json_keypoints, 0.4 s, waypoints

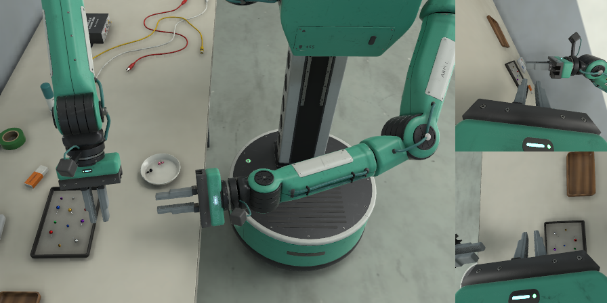R 596 -534 97, 44 8 -89, 16 -99 0, 13. L 565 -412 97, 16 -99 0, -58 -9 81, 18. Camera 1078 -270 830, -67 -1 -75, -2 100 0
{"right": {"points": [542.9, -543.3, 204.2, 593.4, -517.6, 97.2, 598.8, -550.2, 97.0]}, "left": {"points": [545.2, -294.0, 96.7, 553.8, -414.2, 112.1, 575.4, -410.7, 81.7]}}

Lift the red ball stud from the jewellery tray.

{"right": {"points": [560.6, -652.1, 168.7, 588.3, -630.0, 52.9, 594.9, -662.3, 53.0]}, "left": {"points": [545.4, -293.5, 96.7, 554.0, -413.6, 112.3, 575.6, -410.2, 81.9]}}
